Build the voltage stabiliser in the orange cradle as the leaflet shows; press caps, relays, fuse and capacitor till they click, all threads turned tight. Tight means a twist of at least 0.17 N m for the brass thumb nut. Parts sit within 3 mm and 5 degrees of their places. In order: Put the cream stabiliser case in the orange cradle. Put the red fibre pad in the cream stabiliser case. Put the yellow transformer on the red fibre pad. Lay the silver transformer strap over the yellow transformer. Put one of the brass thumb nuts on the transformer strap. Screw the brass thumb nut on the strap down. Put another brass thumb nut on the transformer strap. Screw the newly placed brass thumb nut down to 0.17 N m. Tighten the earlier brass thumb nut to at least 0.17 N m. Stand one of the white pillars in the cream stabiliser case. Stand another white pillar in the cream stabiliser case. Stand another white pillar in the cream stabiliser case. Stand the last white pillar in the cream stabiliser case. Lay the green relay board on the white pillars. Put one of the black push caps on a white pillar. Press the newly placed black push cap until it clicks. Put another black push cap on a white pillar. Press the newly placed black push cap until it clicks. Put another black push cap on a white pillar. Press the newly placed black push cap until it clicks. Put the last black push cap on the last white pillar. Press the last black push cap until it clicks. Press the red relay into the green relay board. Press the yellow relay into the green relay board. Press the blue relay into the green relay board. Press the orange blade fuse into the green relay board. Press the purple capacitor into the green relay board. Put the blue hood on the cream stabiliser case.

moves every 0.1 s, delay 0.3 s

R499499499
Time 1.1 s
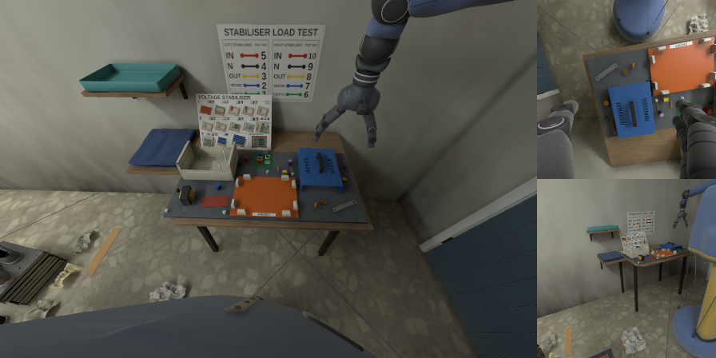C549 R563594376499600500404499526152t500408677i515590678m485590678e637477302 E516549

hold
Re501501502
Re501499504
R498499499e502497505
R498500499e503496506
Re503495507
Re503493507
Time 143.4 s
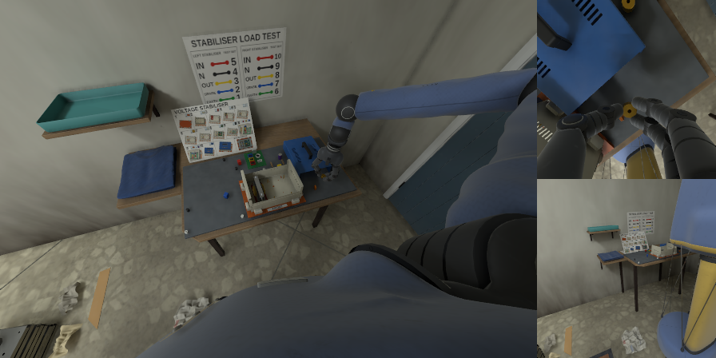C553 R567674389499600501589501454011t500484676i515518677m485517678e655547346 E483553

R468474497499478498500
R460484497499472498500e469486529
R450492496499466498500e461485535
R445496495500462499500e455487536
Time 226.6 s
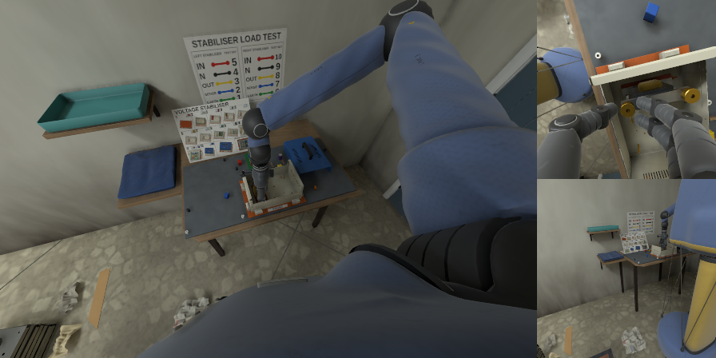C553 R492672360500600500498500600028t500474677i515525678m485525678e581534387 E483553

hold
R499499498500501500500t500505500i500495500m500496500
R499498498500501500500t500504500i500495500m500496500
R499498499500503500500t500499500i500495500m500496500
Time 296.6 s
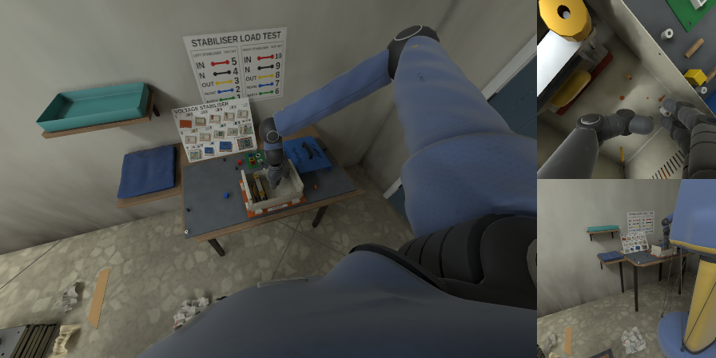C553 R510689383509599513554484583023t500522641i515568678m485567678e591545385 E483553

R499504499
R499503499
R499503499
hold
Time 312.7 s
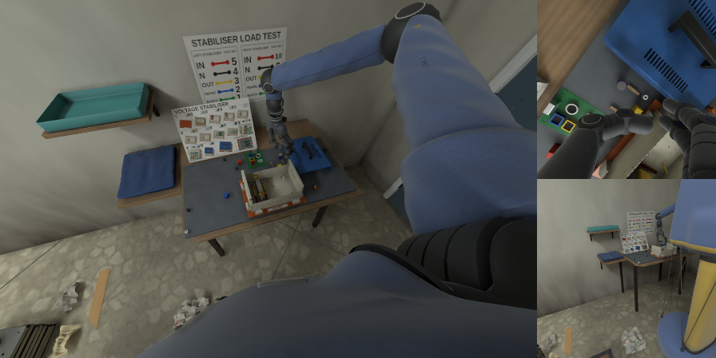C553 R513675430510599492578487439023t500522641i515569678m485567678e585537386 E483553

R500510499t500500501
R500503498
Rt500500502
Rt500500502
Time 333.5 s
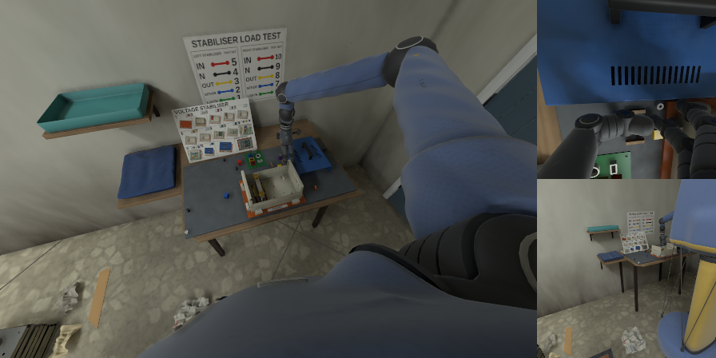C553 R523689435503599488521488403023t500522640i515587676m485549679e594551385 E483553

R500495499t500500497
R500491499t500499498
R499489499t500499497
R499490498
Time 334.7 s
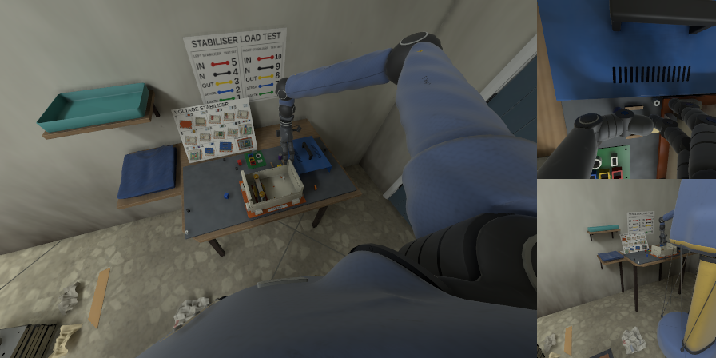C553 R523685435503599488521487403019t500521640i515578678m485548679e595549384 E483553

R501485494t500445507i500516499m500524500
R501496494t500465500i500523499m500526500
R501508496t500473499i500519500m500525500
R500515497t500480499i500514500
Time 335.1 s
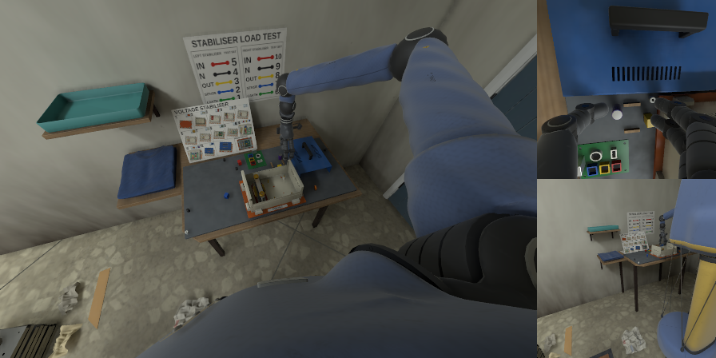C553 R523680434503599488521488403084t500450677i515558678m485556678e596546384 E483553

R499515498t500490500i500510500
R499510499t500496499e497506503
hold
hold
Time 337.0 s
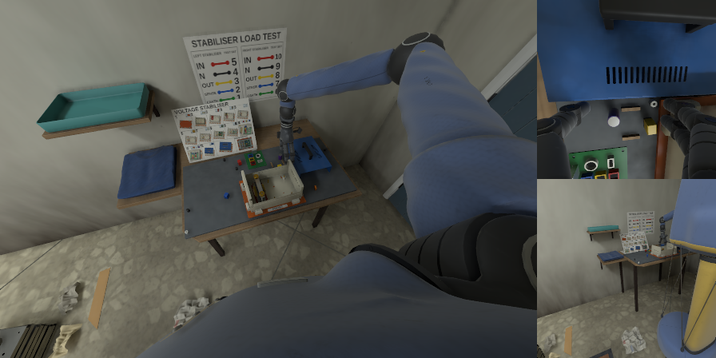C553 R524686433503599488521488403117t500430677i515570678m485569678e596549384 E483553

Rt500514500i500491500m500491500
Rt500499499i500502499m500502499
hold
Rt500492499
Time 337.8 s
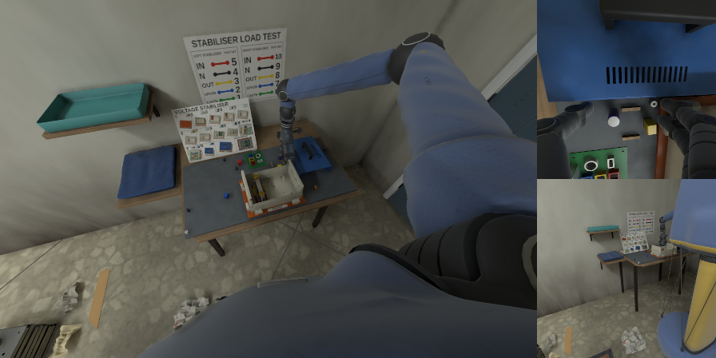C553 R524686433503599488521488403109t500433677i515565678m485565678e596549384 E483553

Rt500523501
Rt500527498
Rt500527494
Rt500527492
Rt500525490
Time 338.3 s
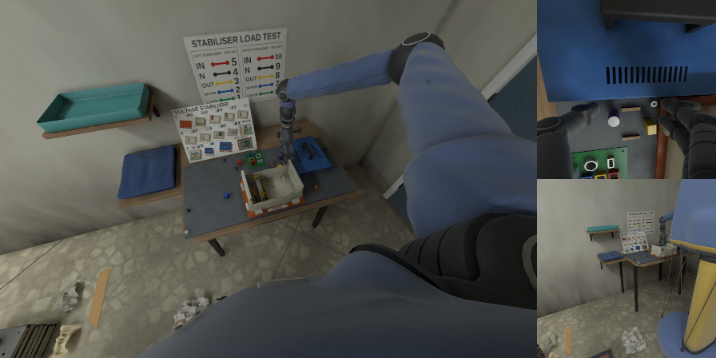C553 R524686433503599488521488403094t500449678i515567678m485566678e596549384 E483553

Rt500521491
Rt500517494
Rt500514496
Rt500513496
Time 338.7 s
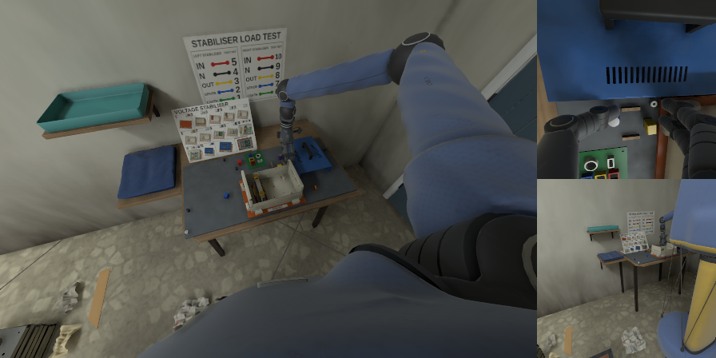C553 R524686433503599488521488403062t500482669i515567678m485566678e596549384 E483553

Rt500513495
Rt500513494
R499499498t500513493
R499504498t500510495
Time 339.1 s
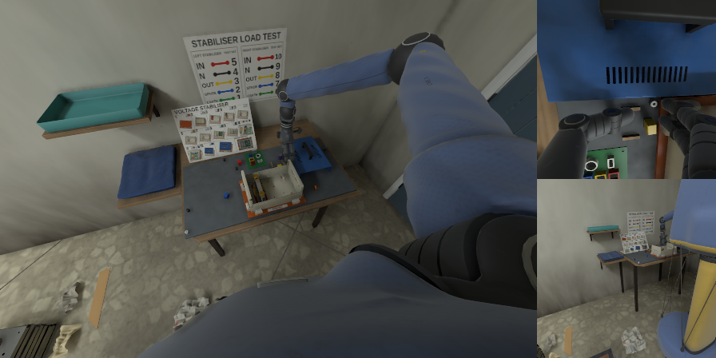C553 R524686433503599488521488403042t500502662i515567678m485566678e596549384 E483553

R499509499501501500500t500506496
R500507499t500503497
hold
hold
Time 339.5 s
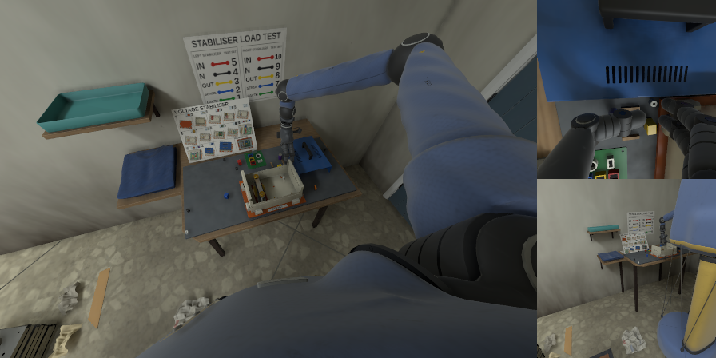C553 R524687433503599488521488403026t500517655i515567678m485566678e596549384 E483553

Rt500500499
Rt500499498
Rt500498498
Rt500499498
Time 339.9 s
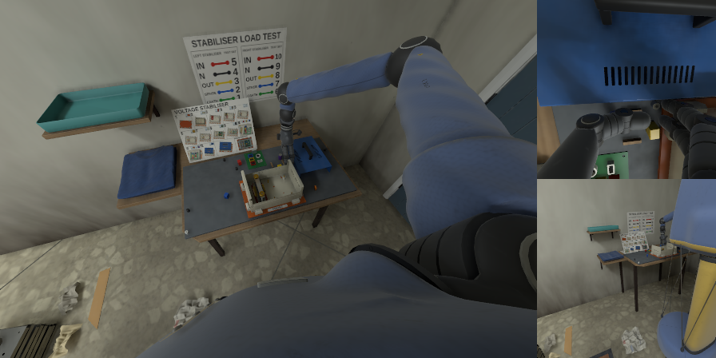C553 R524689433503599488521488403023t500520651i515567678m485566678e596550384 E483553

Rt500500497
Rt500501496
Rt500501496
Rt500502496
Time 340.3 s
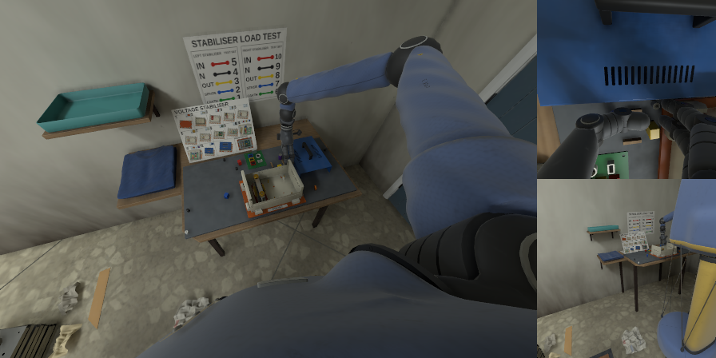C553 R524689433503599489521488403025t500519649i515567678m485566678e596550384 E483553

Rt500502496
Rt500501498
R499501500
R499505503t500500501
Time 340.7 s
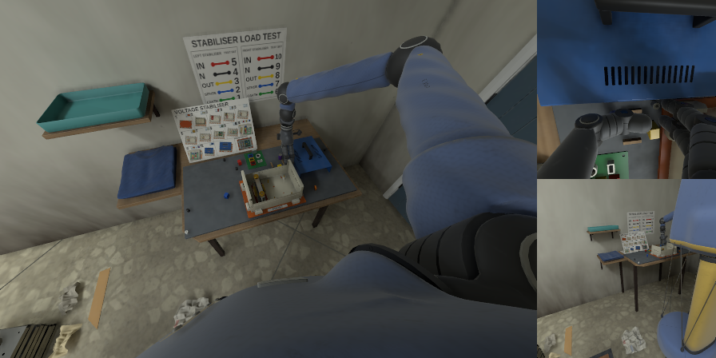C553 R524689433503599489521488403023t500521644i515567678m485566678e596550384 E483553

R499507503499499500500t500501500
R499507502t500500497
R499507500t500499498
R499507499t500499498
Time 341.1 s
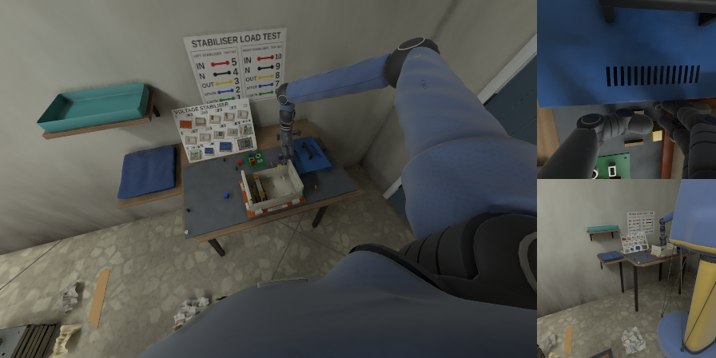C553 R524690434503599488521488403022t500522643i515567678m485566678e595551384 E483553

R499506499t500500498
R499506499t500500499
R499506498i500499500
Rt500500501
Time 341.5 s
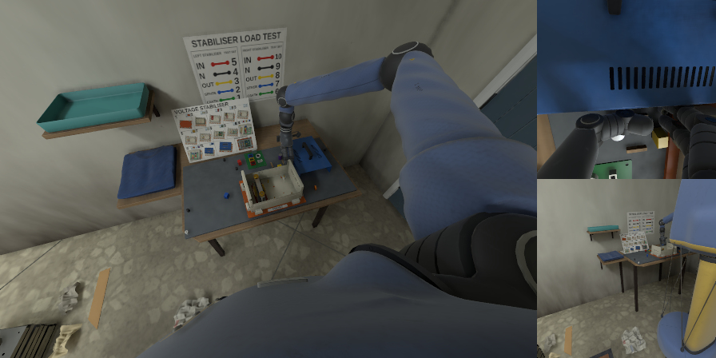C553 R524694434503599487521487403023t500521640i515567678m485566678e593554385 E483553

R500502499t500500501i500497500
Rt500500502i500497501
Rt500500502
R500498498
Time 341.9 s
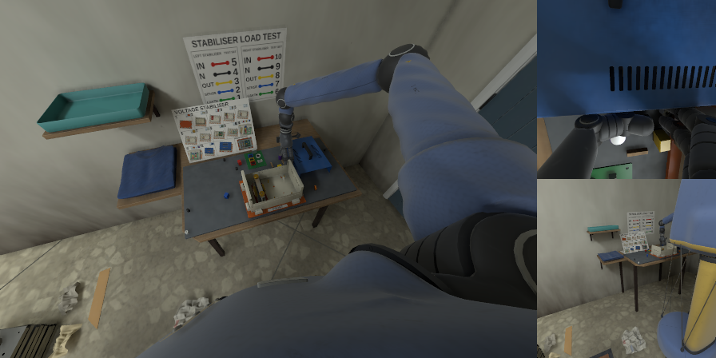C553 R523696434503599486522486403023t500522640i515568677m485567678e592555385 E483553

R500493498
R499492499
R499494499
hold
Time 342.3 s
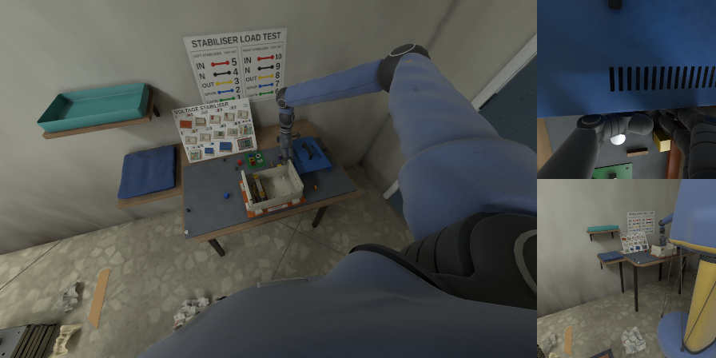C553 R524695434503599487521486403023t500522642i515568678m485567678e592555385 E483553

hold
hold
R499488499
R500477499
R500462499e506479499
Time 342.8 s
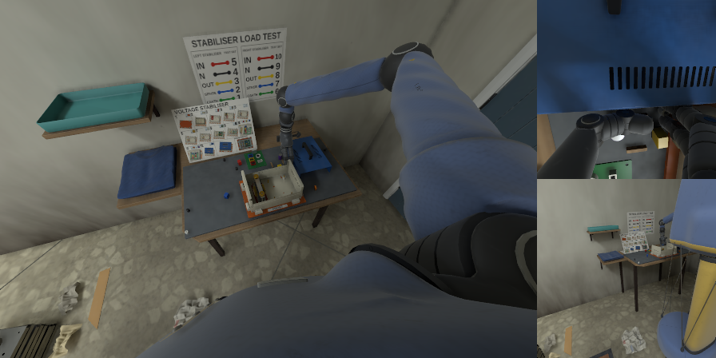C553 R524694434503599488521487403021t500522642i515565678m485567678e593554385 E483553

R500453497e507474497
R499446497e505473497
R498450494e504477497
R494452490499499500500e503476497
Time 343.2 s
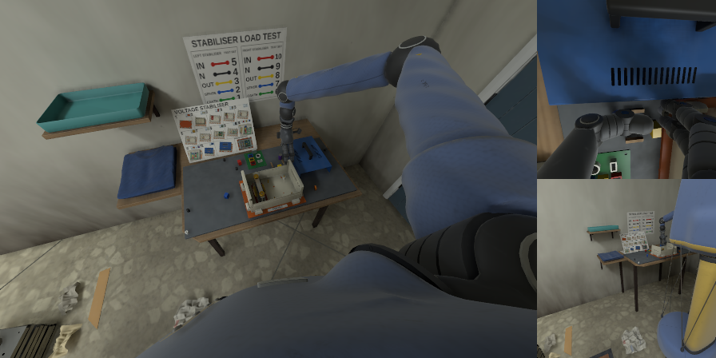C553 R524686434502599488522488403022t500522642i515565679m485567678e596549384 E483553

R492462481499498499500
R488471473499497499500e502482497
R485479465499496499500e496477498
R482488458498496499500e495481499
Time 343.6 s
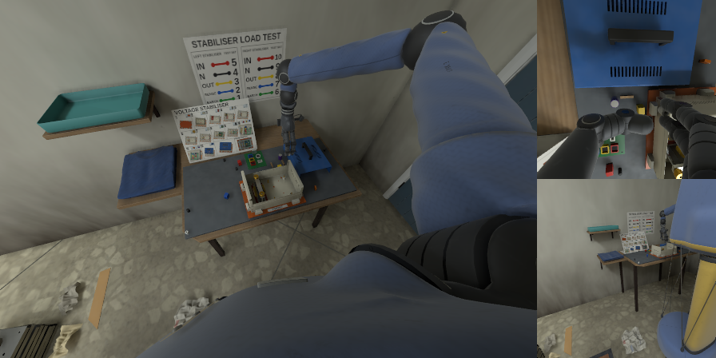C553 R523665432502599488522488403021t500522642i515565679m485567678e600537382 E483553

R480494454498495499500
R480499452498495500500
R479500452498495500500
R479503451497495500500
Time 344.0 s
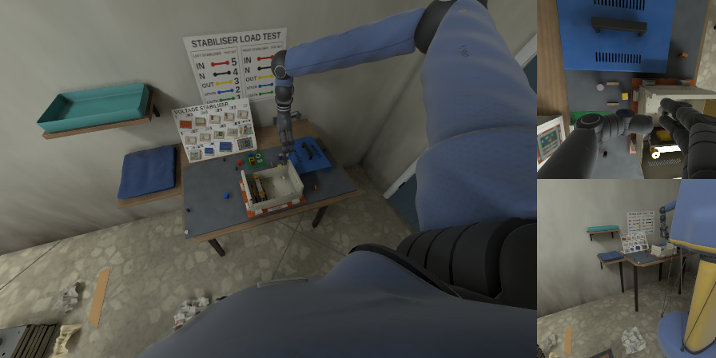C553 R517656419504599488527487404021t500522642i515565679m485567678e600528380 E483553

R479508451497495499500e486506506
R481516456498495499500e484509507
R482523462499496500500e485515507
R487533470499497500500e486524508
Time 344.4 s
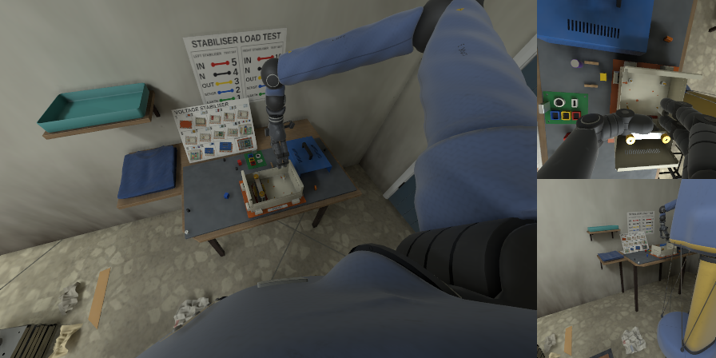C553 R508656399505599486534485407022t500522642i515565679m485567678e598528381 E483553

R491539477499498500500e487528507
R494538486e490526506
R497534492499499500500e494527504
R498523497e500525502
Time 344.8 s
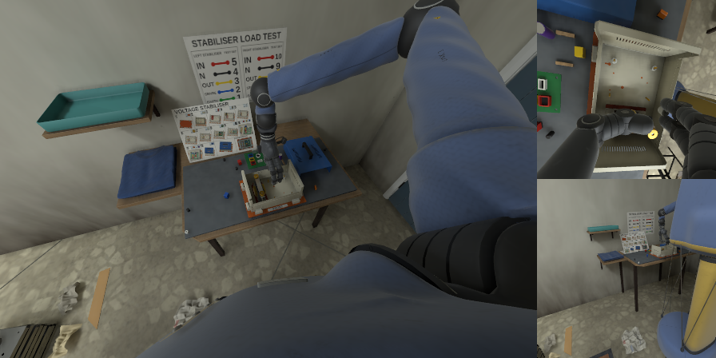C553 R501666383507599485539484410021t500522642i515565679m485567678e590534385 E483553

R499518496e503523501
R499505499501500501500
hold
hold
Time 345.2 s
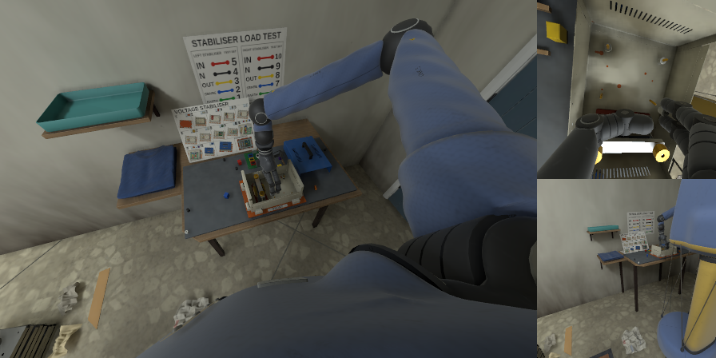C553 R500681379508598484541482410021t500522642i515565679m485567678e586544387 E483553

hold
hold
hold
hold
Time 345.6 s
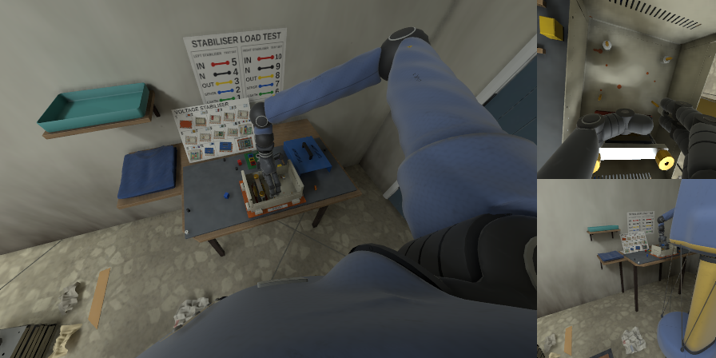C553 R500683379507599484541483410022t500522642i515565679m485567678e587547387 E483553

R500500499
R500502499
R500503499501501500500
R500503499
R500503499
hold
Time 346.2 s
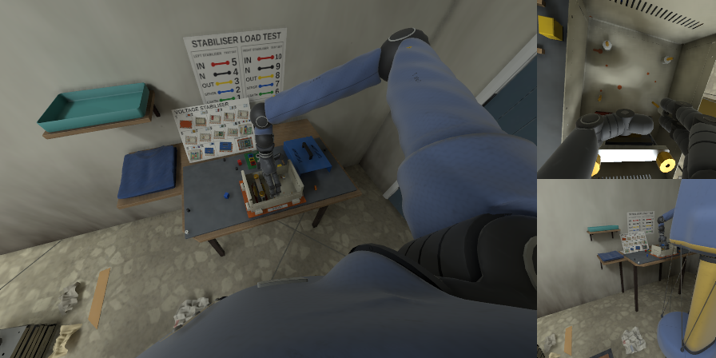C553 R500684379507599485541483410021t500522642i515565679m485567678e587547387 E483553

R499501498
R499501498
R500502499
R500502499
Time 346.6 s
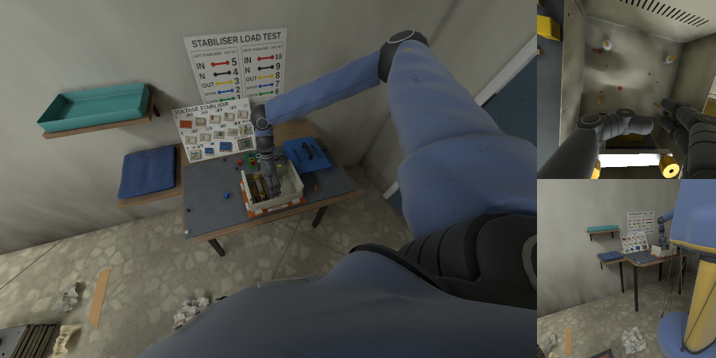C553 R500685379507599485540484410022t500522642i515565679m485567678e587548387 E483553

R500503499
R499504499
R499504499
R499504498
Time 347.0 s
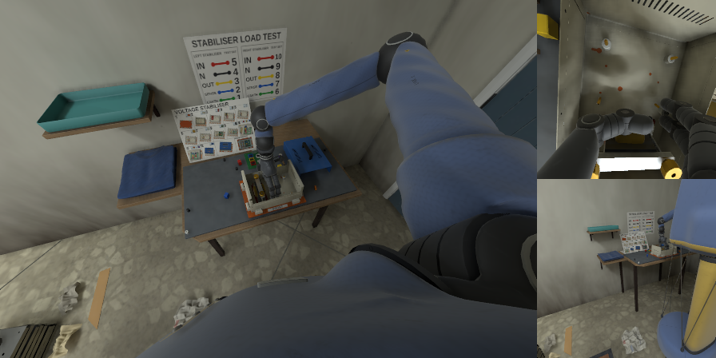C553 R500687379507599485540484410021t500522642i515565679m485567678e587549387 E483553

R499504498
R499504499
R499504499
R500504499
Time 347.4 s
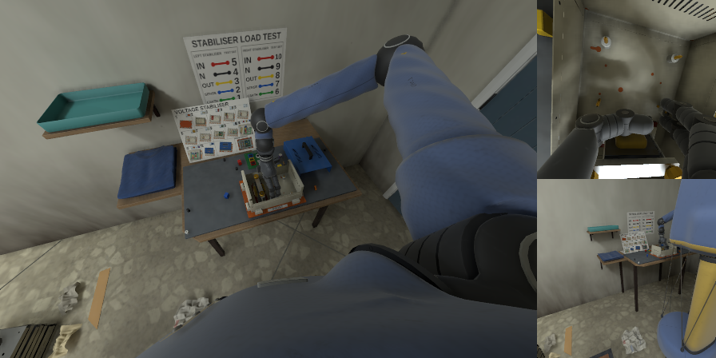C553 R500689379507599485540484410021t500522642i515565678m485567678e587551387 E483553

R500505499
R499505499
R499503499
hold
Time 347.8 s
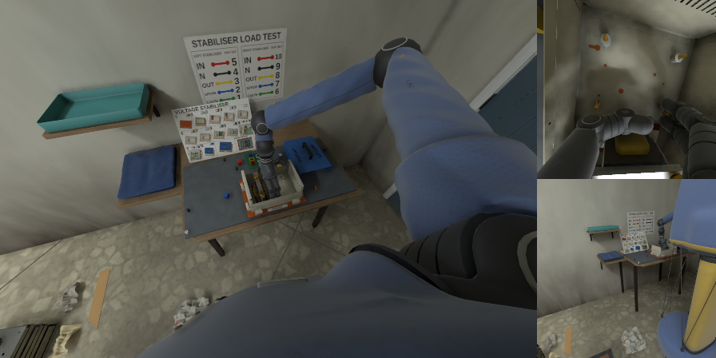C553 R500691379507599485540483410022t500522642i515565678m485567678e586552387 E483553

hold
hold
R499498499
hold
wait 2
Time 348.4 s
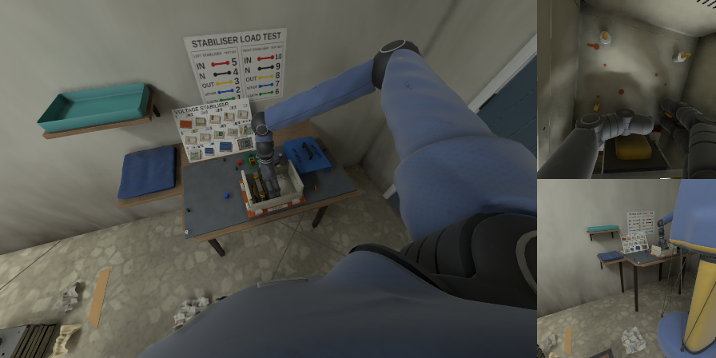C553 R500693379507599485540483410022t500522642i515566678m485567678e586553387 E483553

R497499504
R495497509
R495489508t500500497
R497480504i500498500
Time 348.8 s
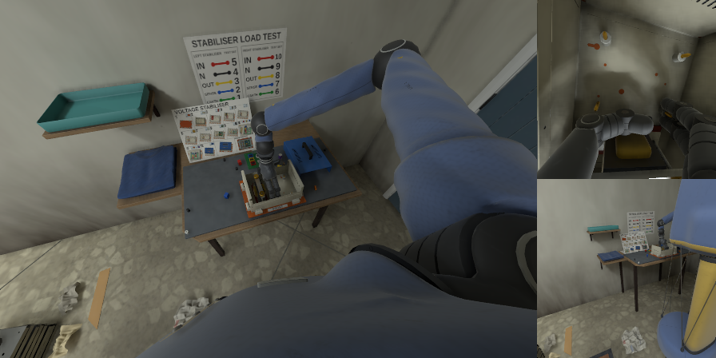C553 R500692379507599485540483410022t500522642i515565678m485567678e586553387 E483553

R499465500i500499500
R500455498
R500468499
R500488499t500500501
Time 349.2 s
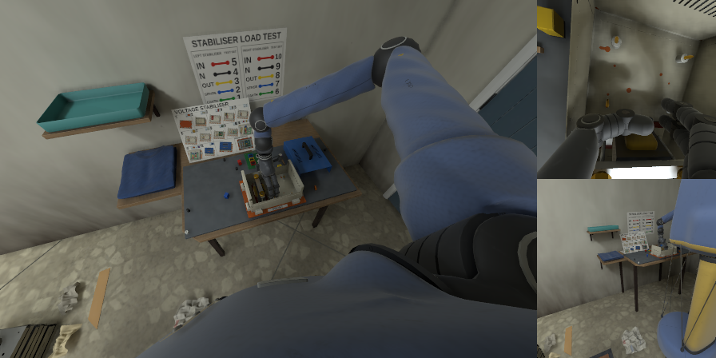C553 R499688382507599485540484410022t500522640i515566678m485567678e585551387 E483553

Rt500500502e499498501
Rt500500502
Rt500500502
Rt500500501
